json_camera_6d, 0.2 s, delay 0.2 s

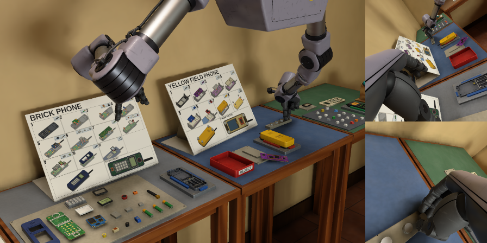R 474 -24 2065, 3 93 37, 34 -35 87, 11, tips 14 32 124, 21 58 125, 5 58 125, -12 43 56, -28 40 51. L -162 -40 1423, 16 88 45, -64 45 -63, 96, tips 15 12 123, 26 -105 124, 5 -106 125, -16 -106 122, -40 -102 103. Base. Camera 767, -3 -93 -36
{"right": {"position": [0.474, -0.024, 2.065], "rotation": [-0.940, -0.103, 0.325, 0.340, -0.355, 0.871], "gripper": 0.011, "thumb": [0.014, 0.032, 0.124], "index": [0.021, 0.058, 0.125], "middle": [0.005, 0.058, 0.125], "ring": [-0.012, 0.043, 0.056], "little": [-0.028, 0.040, 0.051]}, "left": {"position": [-0.162, -0.040, 1.423], "rotation": [0.753, 0.187, -0.631, -0.637, 0.446, -0.628], "gripper": 0.096, "thumb": [0.015, 0.012, 0.123], "index": [0.026, -0.105, 0.124], "middle": [0.005, -0.106, 0.125], "ring": [-0.016, -0.106, 0.122], "little": [-0.040, -0.102, 0.103]}, "base": [0.000, 0.000, 0.000]}

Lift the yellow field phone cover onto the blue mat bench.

{"right": {"position": [0.473, -0.032, 2.063], "rotation": [-0.930, -0.114, 0.350, 0.367, -0.351, 0.861], "gripper": 0.044, "thumb": [0.014, 0.015, 0.124], "index": [0.023, 0.077, 0.125], "middle": [0.005, 0.077, 0.125], "ring": [-0.012, 0.041, 0.063], "little": [-0.028, 0.038, 0.057]}, "left": {"position": [-0.162, -0.040, 1.423], "rotation": [0.753, 0.187, -0.631, -0.637, 0.446, -0.628], "gripper": 0.096, "thumb": [0.015, 0.012, 0.123], "index": [0.026, -0.105, 0.124], "middle": [0.005, -0.106, 0.125], "ring": [-0.016, -0.106, 0.122], "little": [-0.040, -0.102, 0.103]}, "base": [0.000, 0.000, 0.000]}
